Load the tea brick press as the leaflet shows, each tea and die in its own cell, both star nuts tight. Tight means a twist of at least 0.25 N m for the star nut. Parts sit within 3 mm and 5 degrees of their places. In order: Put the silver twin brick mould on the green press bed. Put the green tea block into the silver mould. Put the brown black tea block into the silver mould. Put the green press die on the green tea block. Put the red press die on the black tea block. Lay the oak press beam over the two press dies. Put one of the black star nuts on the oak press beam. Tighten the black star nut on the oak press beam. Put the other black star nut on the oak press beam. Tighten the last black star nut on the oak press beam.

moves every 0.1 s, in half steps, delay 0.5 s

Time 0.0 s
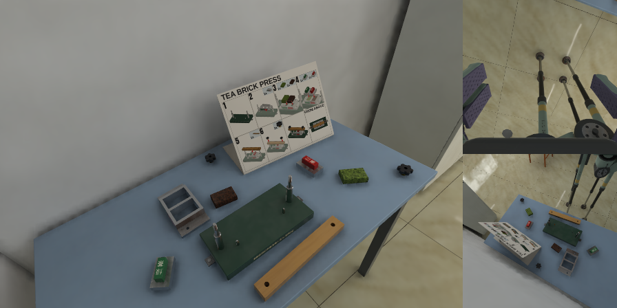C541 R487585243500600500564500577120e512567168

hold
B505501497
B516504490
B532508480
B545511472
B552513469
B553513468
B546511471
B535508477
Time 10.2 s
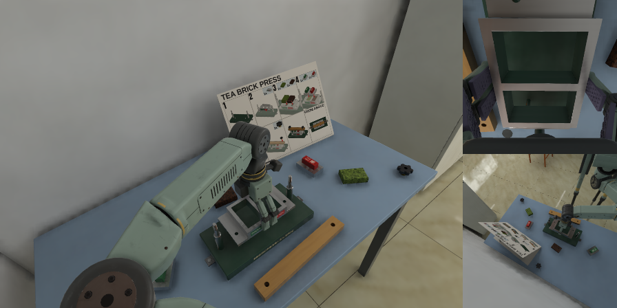C541 R502643356500600500445500583100e458578277

hold
hold
R499494498
hold
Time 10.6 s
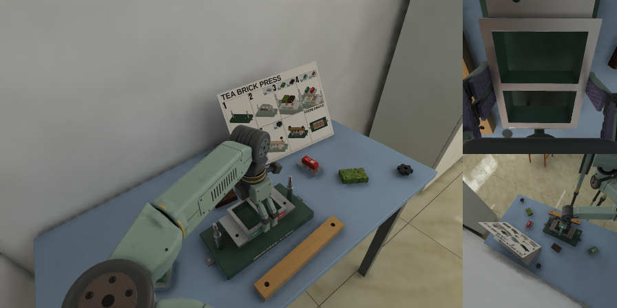C541 R502645356500600500445500583100e457579277

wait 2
R498498501
R497502499498500501500
R497506497
R499506498
R500506500
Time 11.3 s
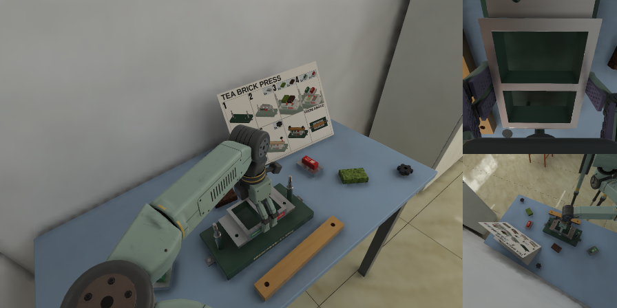C541 R502644356500600500445500583100e457578277

R500506500
R500506500
R500506500
R502506499
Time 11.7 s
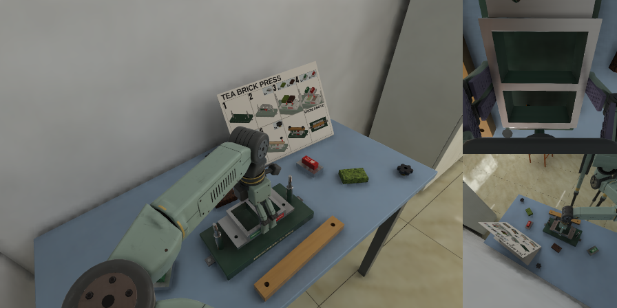C541 R501646355500600499445501583100e457579277

R501506497
R499508498
R500506500
R500506500
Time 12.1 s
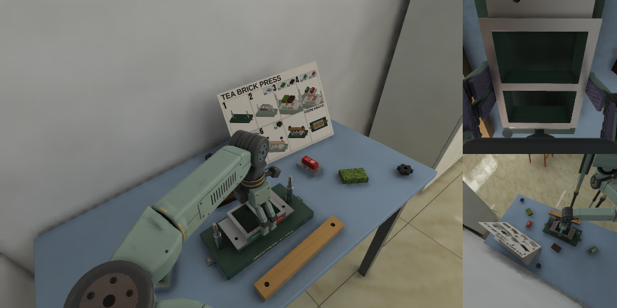C541 R501648356500600499445501583100e457580277

R500508500
R500506500
R500504500
hold
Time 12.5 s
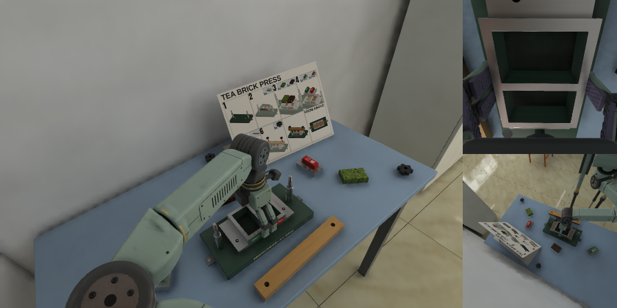C541 R502651355500600499445501583100e457581277

R499502498
hold
hold
R500496500
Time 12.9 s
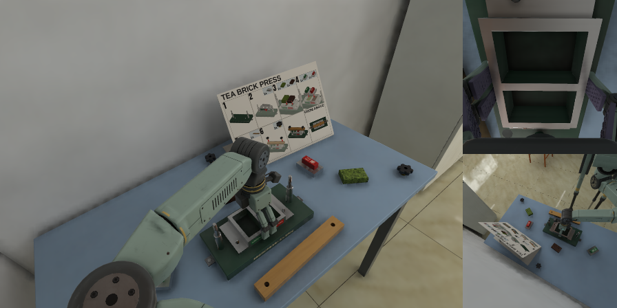C541 R502653356500600499445501583100e457582278

hold
hold
hold
R500500500500500500514
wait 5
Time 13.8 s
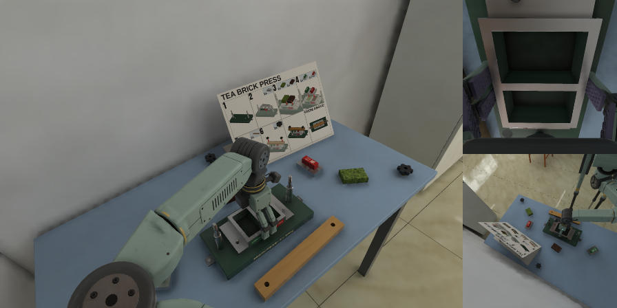C541 R502653356500600499445501583100e457582278

hold
hold
hold
hold
